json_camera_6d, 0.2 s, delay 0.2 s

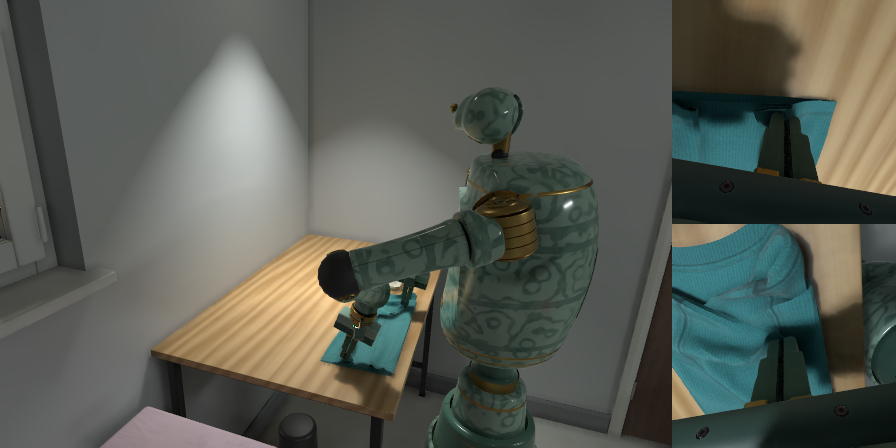R 232 260 1427, -17 92 35, 92 28 -27, 3. L 27 350 1147, -31 87 39, -88 -41 22, 3. Base. Camera 704, 2 -95 -30
{"right": {"position": [0.232, 0.260, 1.427], "rotation": [0.345, -0.279, 0.896, 0.923, 0.276, -0.269], "gripper": 0.003}, "left": {"position": [0.027, 0.350, 1.147], "rotation": [-0.355, 0.272, -0.894, -0.883, -0.413, 0.225], "gripper": 0.003}, "base": [0.000, 0.000, 0.000]}

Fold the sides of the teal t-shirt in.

{"right": {"position": [0.238, 0.260, 1.424], "rotation": [0.344, -0.280, 0.896, 0.925, 0.264, -0.273], "gripper": 0.028}, "left": {"position": [0.032, 0.350, 1.145], "rotation": [-0.355, 0.272, -0.894, -0.883, -0.413, 0.225], "gripper": 0.026}, "base": [0.000, 0.000, 0.000]}
